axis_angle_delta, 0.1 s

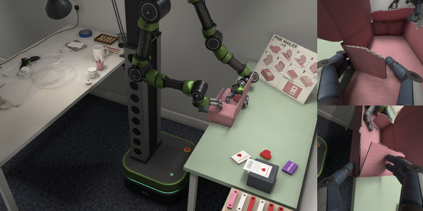R 376 -89 877, 46 60 -66, 77 10 63, 72, tips 0 -45 145, 12 44 147, -12 44 147. L 463 92 820, 24 -95 -22, -96 -20 -18, 72, tips 0 45 145, 12 -44 146, -12 -45 147. Base. Camera 803 -1580 2052, -37 71 -60, 89 46 0

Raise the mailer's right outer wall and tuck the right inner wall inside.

right position: 0.2 0.2 -1.5; rotation: -0.96 0.21 0.17 15.0; gripper: 6.9; thumb: 0.0 0.2 0.0; index: 0.0 -0.1 0.0; middle: 0.0 0.0 0.0
left position: -0.5 -0.1 -1.0; rotation: 0.83 -0.55 -0.11 1.8; gripper: 9.0; thumb: 0.0 1.9 -0.2; index: 0.0 0.3 0.0
base: 0.0 0.0 0.0
